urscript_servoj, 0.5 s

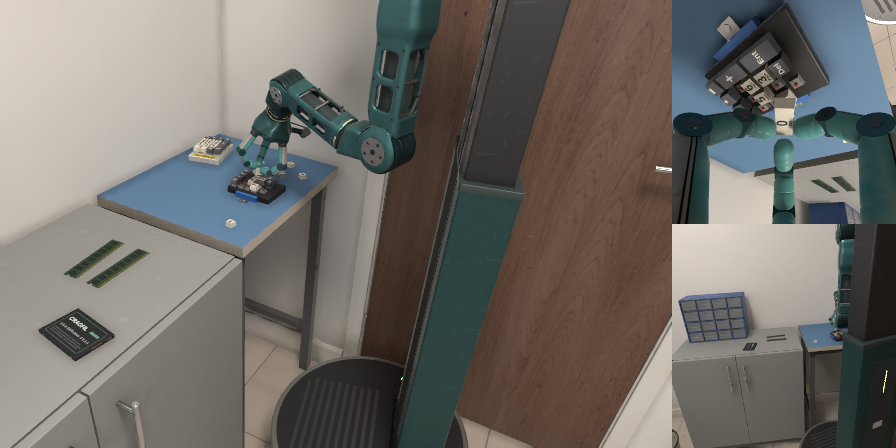R joints 30 -8 115 -18 -72 -123, 377 -165 75, 29 12 -95, -18 98 7, 14, tips 0 -17 137, 15 9 137, -10 6 134. Torso joints 764. Base. Camera 43 939 632, 10 -85 -52, -98 -17 9
servoj([0.5207, -0.1328, 2.0023, -0.3158, -1.2542, -2.1492])
rq_move(231)
set_thumb([0.000, -0.017, 0.137])
set_index([0.015, 0.009, 0.137])
set_middle([-0.010, 0.006, 0.134])
set_torso([0.764])
set_base([0.000, 0.000, 0.0000])

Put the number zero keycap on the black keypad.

servoj([0.6405, -0.0855, 1.9170, 0.0786, -1.2134, -2.8638])
rq_move(255)
set_thumb([0.000, -0.013, 0.135])
set_index([0.010, 0.006, 0.134])
set_middle([-0.010, 0.005, 0.134])
set_base([0.000, 0.000, -0.0006])
